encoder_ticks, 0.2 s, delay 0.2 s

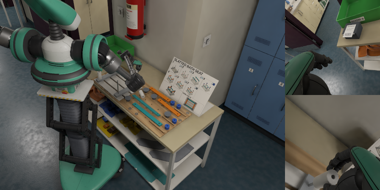R joints 11 41 -25 103 7 -79 67, 472 -322 173, 0 -1 -100, 79 -61 1, 24, tips 14 26 125, 24 65 125, 7 65 126, -10 43 56, -22 42 51. L joints 23 123 -50 138 56 -24 58, 328 378 331, 0 0 -100, -100 -1 0, 96, tips 15 12 123, 21 -106 124, 4 -106 125, -13 -107 122, -28 -104 102. Torso joints 420. Base. Camera -1022 -634 1220, 75 13 -65, 18 -98 2
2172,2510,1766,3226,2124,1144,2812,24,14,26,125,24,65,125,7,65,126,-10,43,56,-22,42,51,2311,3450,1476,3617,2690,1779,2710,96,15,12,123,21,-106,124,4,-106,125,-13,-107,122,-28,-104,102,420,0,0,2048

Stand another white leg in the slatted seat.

2160,2473,1726,3118,2069,1248,2849,9,16,39,122,23,60,124,6,58,123,-10,42,56,-22,42,51,2312,3449,1474,3616,2688,1779,2711,96,15,12,123,21,-106,124,4,-106,125,-13,-107,122,-28,-104,102,420,0,0,2048
